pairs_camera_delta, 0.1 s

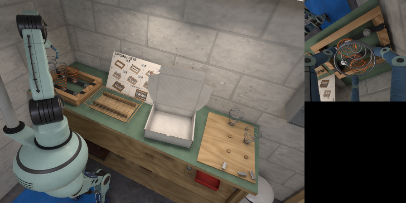R -715 -295 1242, -6 73 68, -11 -68 73, 88, tips 0 -54 147, 45 26 147, -44 25 147. Base. Camera 1715, 7 -74 -67

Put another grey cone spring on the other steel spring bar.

position x=+1 y=+0 z=+0 grip=-15 thumb thumb_x=+0 thumb_y=+3 thumb_z=+0 index index_x=-4 index_y=-3 index_z=+0 middle middle_x=+5 middle_y=-1 middle_z=-1 | base forward=+0 left=+16 turn_left=+0.0
